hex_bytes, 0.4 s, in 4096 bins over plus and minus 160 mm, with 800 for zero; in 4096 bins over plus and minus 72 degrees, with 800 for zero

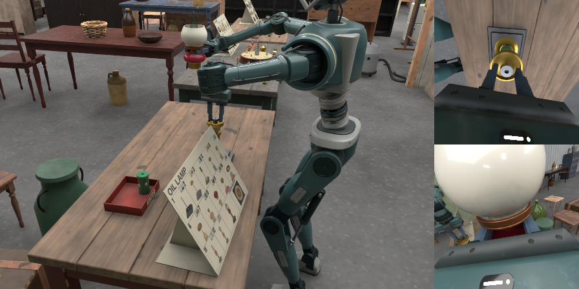R -107 405 1674, -68 1 -73, -73 -1 68, 53. L 2 592 1325, -1 100 0, -93 -1 36, 36. Base. Camera 805, 1 48 88, 100 -1 0

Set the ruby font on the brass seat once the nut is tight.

8008008008008008008BA80280C806800807CB7D75800800800
